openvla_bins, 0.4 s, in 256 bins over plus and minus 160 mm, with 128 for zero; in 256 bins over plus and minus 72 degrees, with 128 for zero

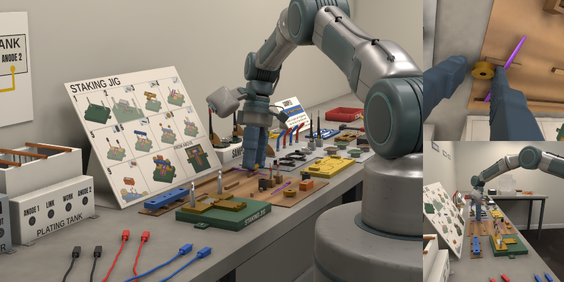R 97 60 1795, -12 99 0, -50 -6 -86, 36. Base. Camera 454, -1 -98 -21

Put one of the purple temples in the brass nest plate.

128 128 128 128 128 128 0 128 128 128
